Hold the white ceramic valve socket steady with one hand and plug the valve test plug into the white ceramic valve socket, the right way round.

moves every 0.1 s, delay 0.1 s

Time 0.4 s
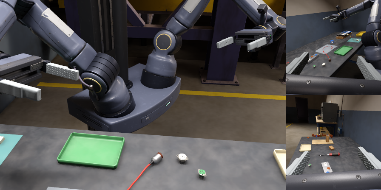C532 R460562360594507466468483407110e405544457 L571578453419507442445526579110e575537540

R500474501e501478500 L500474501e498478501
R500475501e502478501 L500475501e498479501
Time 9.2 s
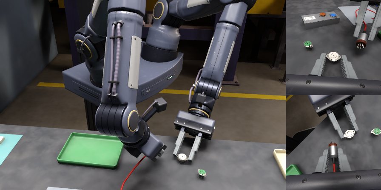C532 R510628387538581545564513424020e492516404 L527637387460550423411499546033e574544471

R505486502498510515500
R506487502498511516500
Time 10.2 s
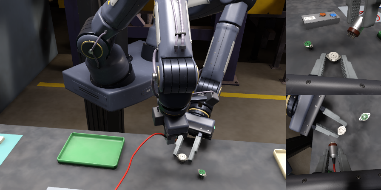C532 R517618387499595531515531406020e513513429 L527637387460550423411499546033e574544471

R508500501498511516500
R508501502499511516500
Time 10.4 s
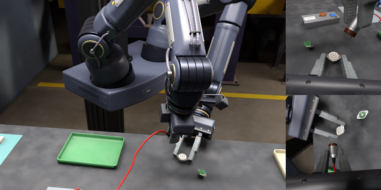C532 R519617387490595530504531405020e518516433 L527637387460550423411499546033e573543471

R508502502499510516500
R507503501498510515500
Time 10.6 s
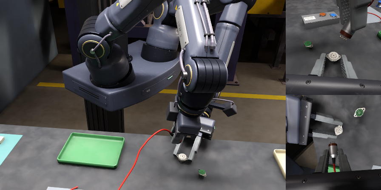C532 R521618387481593530493529405020e524520435 L527637387460550423411499546033e573543471

R507504501498510515500
R507504502498511515500
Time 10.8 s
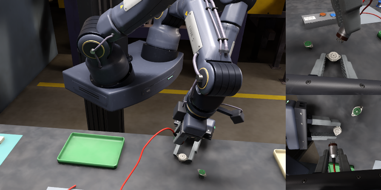C532 R523618387473591531482527405020e528525436 L527637387460550423411499546033e573543471

R506506502498511516500 L499500501
R505507501498510516500
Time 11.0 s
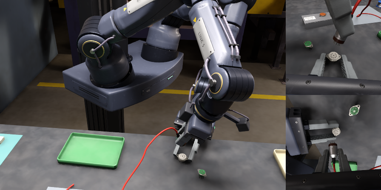C532 R524619387465588532472523407020e532531436 L527637387460550423411499546033e573543471

R504507501498510515500
R502508501498511515500
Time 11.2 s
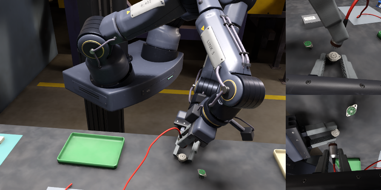C532 R526621387457584534462517409020e535537436 L527637387460550423411499546033e573544471

R502508502498510515500
R501508501499509513500
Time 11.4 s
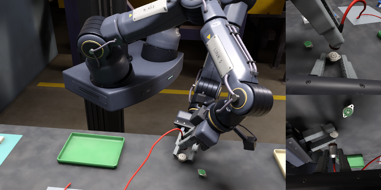C532 R526622387452580535455512411020e538543435 L527637387460550423411499546033e573543471

R501506501499507510500
R500505501499505507500
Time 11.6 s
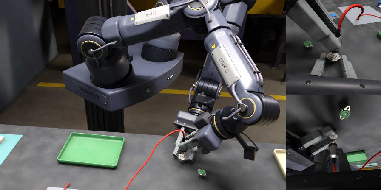C532 R527625387445574539447505416020e539548433 L527637387460550423411499546033e573543471

hold
R499500501500501501500
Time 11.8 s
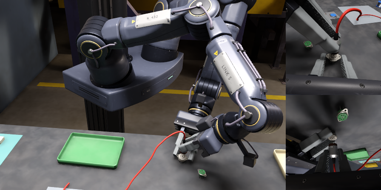C532 R527626387443572540444501417020e540551432 L527637387460550423411499546033e573543471

hold
hold
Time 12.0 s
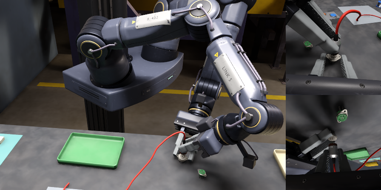C532 R527626387442571541443500418020e540552432 L527637387460550423411499546033e573543471

hold
R500500501
R500501501
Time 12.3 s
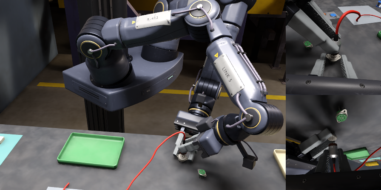C532 R527626387442570541442500418020e540552432 L527637387460550423411499546033e573543471

R499503501500500501500
R499504501
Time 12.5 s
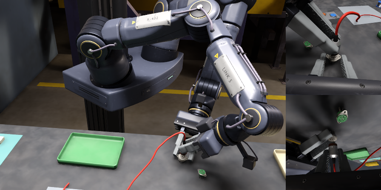C532 R527627387442570541442500418020e540552431 L527637387460550423411499546033e573544471

R500504502
R500504501499500500500
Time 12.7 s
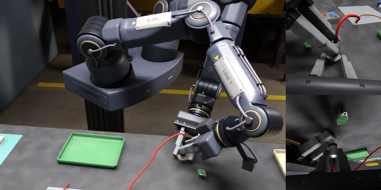C532 R527628387441570541442500418020e540553431 L527637387460550423411499546033e573543471

R499505501
R500506501
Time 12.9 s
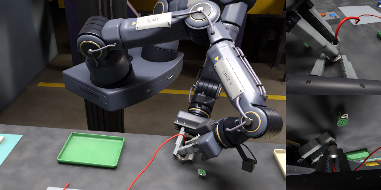C532 R527629387441570541442499418020e540554431 L527637387460550423411499546033e573543471

R500507501
R500509501e502508500
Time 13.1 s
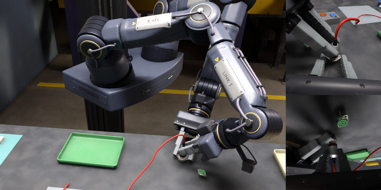C532 R527629387441569541442499418020e540554431 L527637387460550423411499545033e573543470

R500510500e502509501
R500511500e501506500
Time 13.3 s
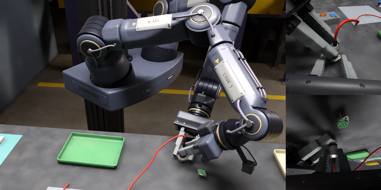C532 R527630387440569541442498418020e540555431 L527637387460550423411499545033e573544470

R499510500
R500510500499499498500
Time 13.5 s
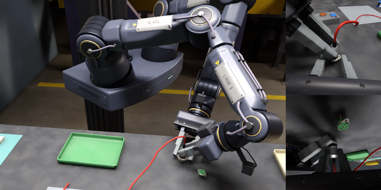C532 R527630387440569541442499418020e541557431 L527637387460550423411499545033e573544471

hold
R500509501
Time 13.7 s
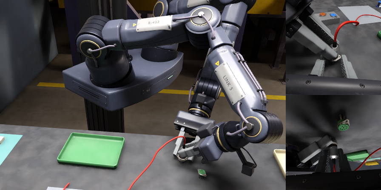C532 R527631387440568541443499418020e541557430 L527637387460550423411499545033e573544471

hold
L499499501
hold
R499506501
R499503501
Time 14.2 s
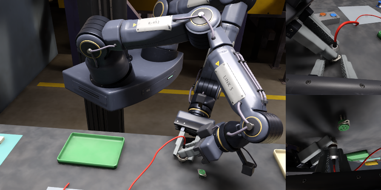C532 R527631387440568541443498418020e541557431 L527637387460550423411499545033e574544471

R499500501
R499497501
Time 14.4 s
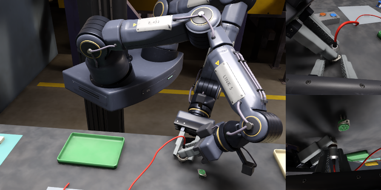C532 R527631387440569541443499418020e541556431 L527637387460550423411499545033e573544471

R499495501
R499494501
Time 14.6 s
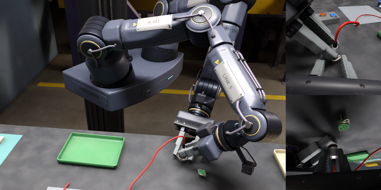C532 R527631387441570541443499418020e541556431 L527637387460550423411499546033e573543471

hold
hold
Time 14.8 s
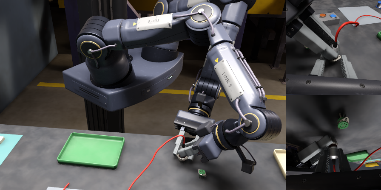C532 R527630387441570540443499418020e541555432 L527637387460549423411500546033e573543471

hold
R500499501
R500500501500500500514
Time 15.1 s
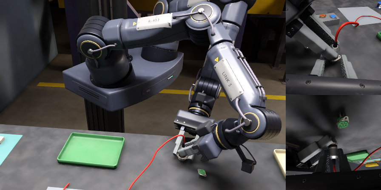C532 R527630387441570540443499418020e541555432 L527636387460549423411500546033e573543471

R500500501
hold
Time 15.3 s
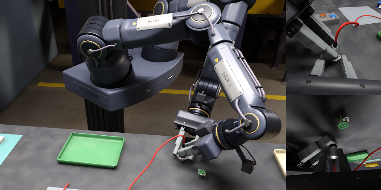C532 R527630387441570540443499418020e541555432 L527637387460549423411500546033e573543471

hold
hold
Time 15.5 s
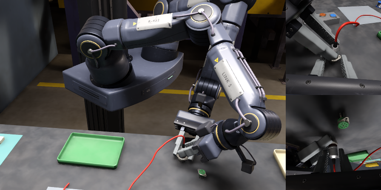C532 R527630387441570540443499418031e541555432 L527637387460550423411499546033e573543471

hold
hold
R503496499
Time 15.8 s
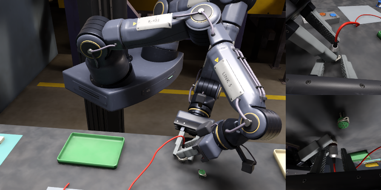C532 R527630387441570540443499418034e541555432 L527637387460550423411499546033e573543471

R507490496
R509482494
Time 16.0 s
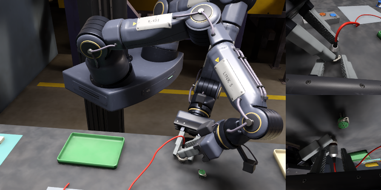C532 R528629387441570540443499418034e541555432 L527637387460550423411499546033e573543471

R509476494 L500499501500500500512
R509469495
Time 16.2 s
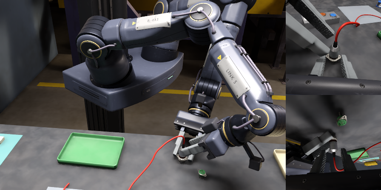C532 R530624385441570540443499418034e540554430 L527637387460550423411499546033e573543471

R509463496 L500499502
R509458496 L502496506
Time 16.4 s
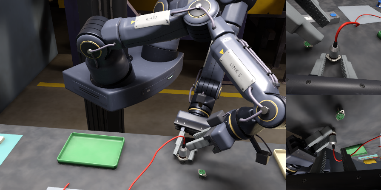C532 R532618384441570540443499418034e539551430 L527637387460550423411499546033e573543471

R507460497501500501500e486478487 L504493511
R505468499e478470479 L506489514
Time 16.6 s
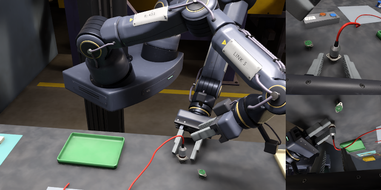C532 R534609383441570540443499418034e537548429 L528636389460550423411499546045e574543471

R502477499e471468473 L506487516
R502483500e469473471 L507482519
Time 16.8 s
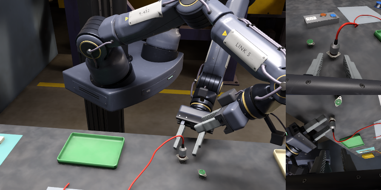C532 R535603383441570540443499418034e533541425 L529634392460550423411499546045e575540474

R501489500e473483473 L509477524
R501494500499500499500e481491481 L509473526
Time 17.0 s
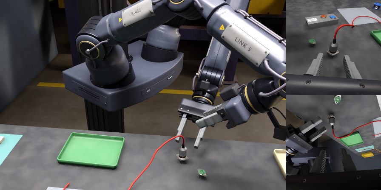C532 R536599382441570540443499418034e526534419 L531630396460550423411499546045e576536477

R501497501e491497490 L508473525
L506478520
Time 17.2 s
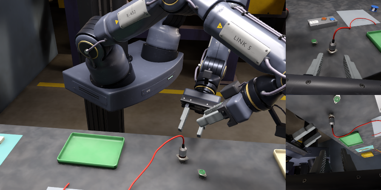C532 R536599382441570540443499418034e522531414 L533624402460550423411499545045e578531483

L504486513
L502493507
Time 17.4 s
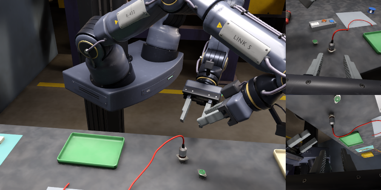C532 R536598382441570540443499418034e521531414 L535620406460550423411499545045e579526488

hold
L499499502
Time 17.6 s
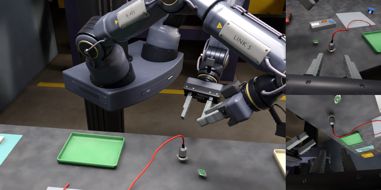C532 R536598382441570540443499418034e521531414 L535619406460550423411499545045e580525490

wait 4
R498500501
hold
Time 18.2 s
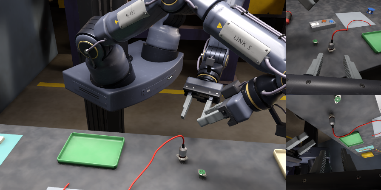C532 R536599382441570540443499418034e521531414 L535619407460550423411499546045e580525491

R499500501
hold
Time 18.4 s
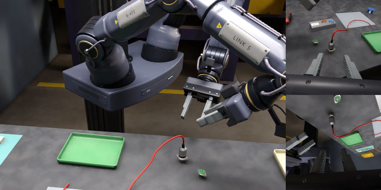C532 R536599382441570540443499418034e521531414 L535619407460550423411499546045e580525491

hold
hold
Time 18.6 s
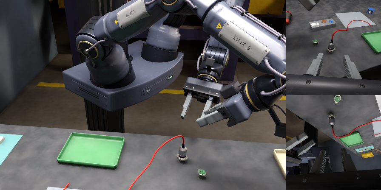C532 R536599382441570540443499418034e521531414 L535619407460550423411499546045e580525491

hold
hold
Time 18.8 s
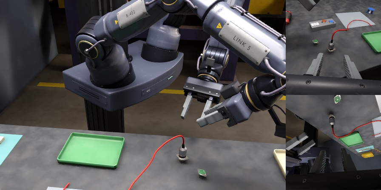C532 R536599382441570540443499418034e521531414 L535619407460550423411499546045e580525491

hold
hold
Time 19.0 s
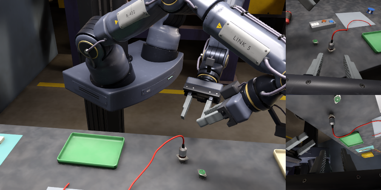C532 R536599382441570540443499418034e521531414 L535619407460550423411499546045e580525491

done
